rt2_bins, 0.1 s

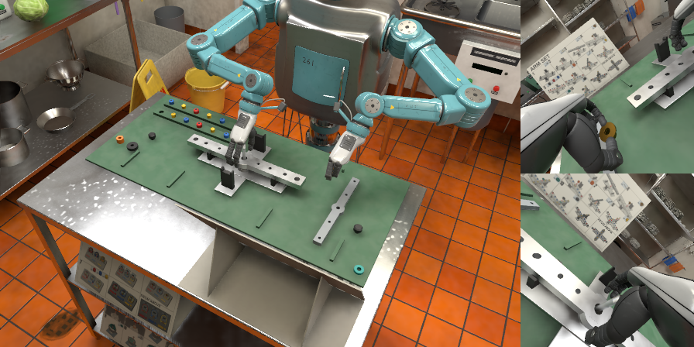R 547 -60 71, -2 -2 -100, 100 -5 -2, 69, tips 15 5 125, 21 89 126, 3 89 126. L 498 212 82, 0 -12 -99, -100 -1 0, 13, tips 17 -27 106, 17 -65 107, 7 -45 63. Base. Camera 1410 473 978, -63 -34 -70, -49 87 1

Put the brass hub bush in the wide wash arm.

0 129 109 133 128 128 128 68 128 128 128 128 128 128 129 127 128 132 107 134 128 128 128 255 128 128 128 128 128 128 128 128 128 128 128 128
